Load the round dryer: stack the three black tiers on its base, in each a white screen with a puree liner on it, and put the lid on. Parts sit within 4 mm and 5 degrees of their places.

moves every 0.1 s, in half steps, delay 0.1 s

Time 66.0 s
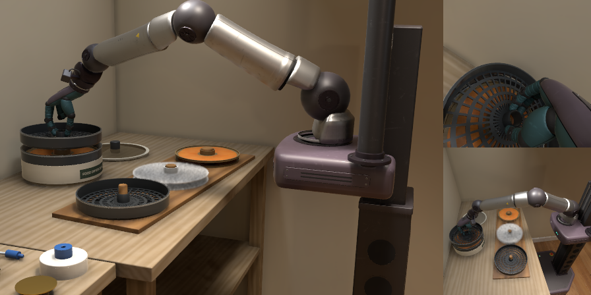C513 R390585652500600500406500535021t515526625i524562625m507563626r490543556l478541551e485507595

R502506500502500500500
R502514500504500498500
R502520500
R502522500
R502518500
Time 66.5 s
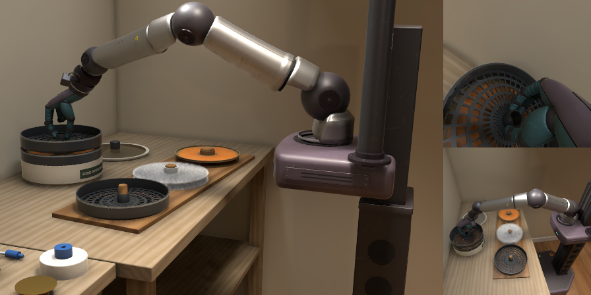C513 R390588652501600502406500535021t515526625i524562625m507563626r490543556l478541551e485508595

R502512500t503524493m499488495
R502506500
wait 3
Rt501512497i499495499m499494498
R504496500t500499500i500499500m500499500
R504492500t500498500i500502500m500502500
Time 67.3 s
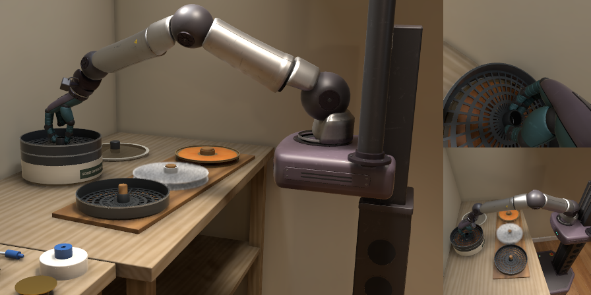C513 R390590652501600502406500535022t516526625i524563625m506563626r490543556l478541551e484509595

R504486500t500496500i500504500m501504500
R502476502t500492499i500512499m500513499r500499502l500499501
R504466500t500481499i500521499m500522499r500496504l501497503
R516458500t499487500i500517500m500517500r500499505l501498505e514474497
R535452495m500509500r500499503e525456490
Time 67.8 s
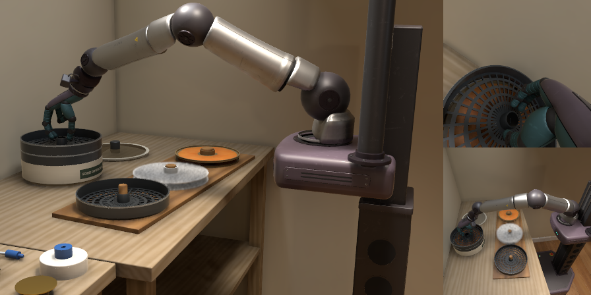C513 R390587652501600502406500535046t516515624i524576625m506577626r490541558l478540552e485508594

R569458493500502500500r500501504e542432482
R600466485l500500502e559414473
R628482482498504500500t500501500r500500503e573404473
R643494479498504500500l500500502e582402480
R651506478498506500500r500500502e587408490
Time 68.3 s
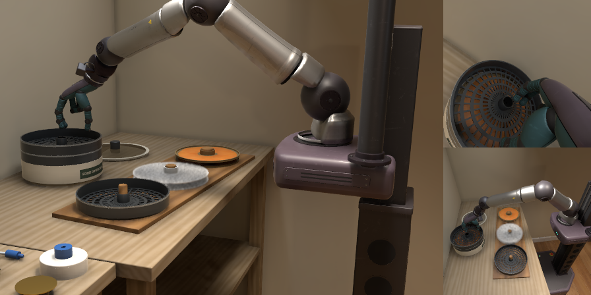C513 R406579650500600502407500537062t515508625i524585625m506586626r490541564l478539557e497490590

R653512478r500500502l501500502e592414501
R655516479498504498500r500499501e595420511
R653518476498504498500
R653522476498504500500
R647526478498504500500
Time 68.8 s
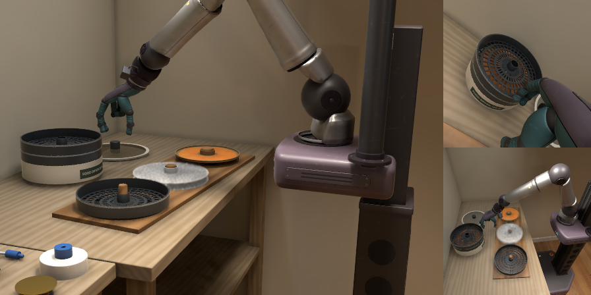C513 R433582645500600501408500539062t515508625i524585625m506586626r490540566l479539559e513476591

R624528482498504500500
R598528487e562472546
R577528489500502498500
R569530491500502498500
R567540490
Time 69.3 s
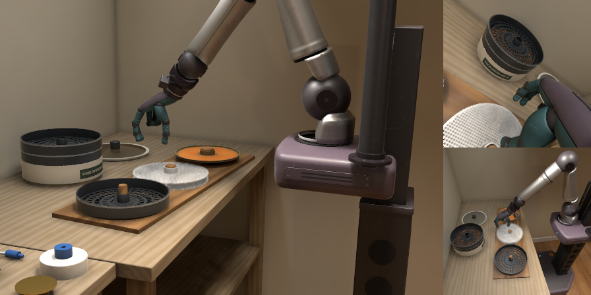C513 R456587642499600500409499542062t515508625i524585625m506586626r490540566l479539559e529468600

R563552490
R549554493500502500500e447520461
R530546499e449524471
R516530504e463518484
R508516503e477512492
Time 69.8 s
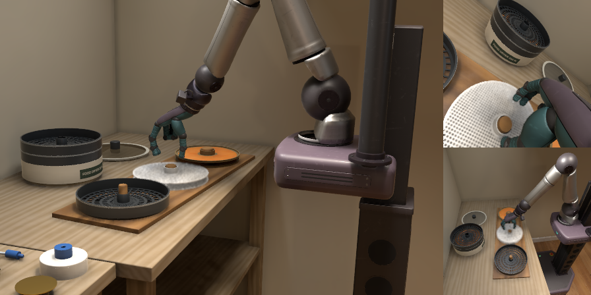C513 R467596640500600500410501543062t515508625i524585625m506586626r490540566l479539559e524470596

Re490504497
R504502500
hold
hold
R502514502t500502500i500498500m500497500
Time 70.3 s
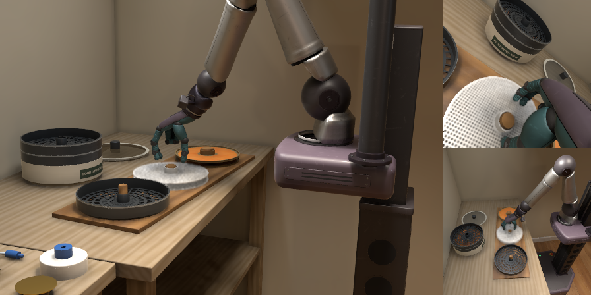C513 R467598640500600500410500543062t515508625i524585625m506586626r490540566l479539559e521471595

R502528502t500505500i500495500m500495500
R502538500m500495500
R502538500t500504500i500495500m500495500
R502526500t500504500i500495500m500494500
Rt500504500i500495500m500494500
